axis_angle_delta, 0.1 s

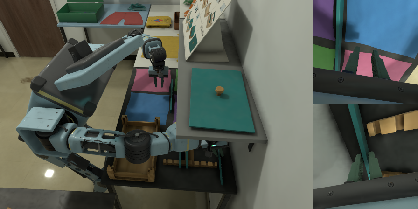R 757 -101 26, 40 0 -92, -92 -1 -40, 14. L 416 293 99, 0 1 -100, -100 -5 0, 26. Base. Camera 563 -700 910, -12 71 -70, 99 14 -3

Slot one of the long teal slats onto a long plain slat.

right position: -0.3 0.0 -0.1
